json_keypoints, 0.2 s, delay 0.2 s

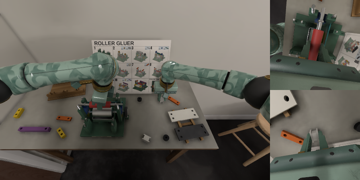R 554 -154 19, 1 0 -100, 0 100 0, 21. L 446 150 124, 0 26 -96, 100 1 1, 28. Base. Head 0 49. Camera 167 0 536, 66 0 -75, 0 -100 0
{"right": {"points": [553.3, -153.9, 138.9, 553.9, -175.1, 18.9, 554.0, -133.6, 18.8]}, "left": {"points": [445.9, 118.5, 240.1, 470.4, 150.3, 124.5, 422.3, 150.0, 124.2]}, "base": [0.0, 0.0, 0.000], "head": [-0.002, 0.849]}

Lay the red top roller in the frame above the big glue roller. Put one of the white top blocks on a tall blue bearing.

{"right": {"points": [553.4, -153.8, 138.3, 554.0, -164.3, 18.3, 554.1, -144.3, 18.3]}, "left": {"points": [445.8, 118.6, 230.3, 456.2, 150.4, 114.6, 436.2, 150.2, 114.5]}}
